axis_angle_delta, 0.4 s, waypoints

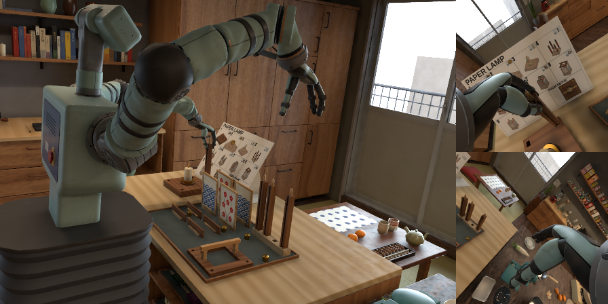R 379 -407 525, 0 0 -100, 100 0 0, 81, tips 13 -10 103, 18 89 104, 3 89 105. L 622 395 212, 2 -26 -97, -100 -6 0, 15, tips 11 -27 105, 19 -55 106, 3 -54 106. Base. Camera -240 -1074 664, 53 81 -27, 85 -53 8

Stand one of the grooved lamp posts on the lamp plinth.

right position: 0.0 0.0 0.0; rotation: 1.00 0.05 -0.01 0.1
left position: 0.0 0.1 -1.2; rotation: 0.00 0.10 -1.00 1.0; gripper: 0.0; thumb: 0.0 -1.4 -0.4; index: -0.1 0.5 -0.1; middle: 0.0 0.6 -0.3
base: 0.0 0.0 0.0
